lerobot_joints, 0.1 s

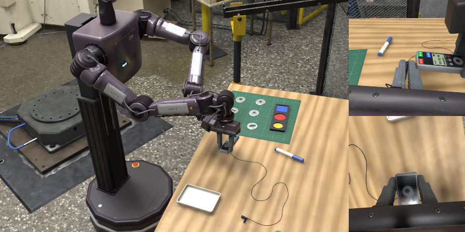R joints 54 -2 -14 53 -8 -104 -68, 688 -165 129, 8 -19 -98, -99 6 -9, 37. L joints 76 12 -107 82 -4 -68 -73, 666 -55 131, 94 -3 -33, -4 -100 -4, 5. Torso joints 736. Camera 1228 -1411 1296, -42 69 -59, 87 48 -7
{"right_j1.pos": 54.1, "right_j2.pos": -2.1, "right_j3.pos": -13.8, "right_j4.pos": 53.1, "right_j5.pos": -8.4, "right_j6.pos": -103.8, "right_j7.pos": -67.8, "right_grip.pos": 34, "left_j1.pos": 76.1, "left_j2.pos": 11.7, "left_j3.pos": -106.6, "left_j4.pos": 82.1, "left_j5.pos": -3.8, "left_j6.pos": -67.9, "left_j7.pos": -73.0, "left_grip.pos": 4, "t1.pos": 735.9}

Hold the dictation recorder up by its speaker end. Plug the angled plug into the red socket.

{"right_j1.pos": 54.1, "right_j2.pos": -2.2, "right_j3.pos": -13.7, "right_j4.pos": 53.2, "right_j5.pos": -8.4, "right_j6.pos": -103.7, "right_j7.pos": -67.8, "right_grip.pos": 0, "left_j1.pos": 76.1, "left_j2.pos": 11.2, "left_j3.pos": -106.6, "left_j4.pos": 81.9, "left_j5.pos": -3.8, "left_j6.pos": -67.4, "left_j7.pos": -73.0, "left_grip.pos": 0, "t1.pos": 735.9}
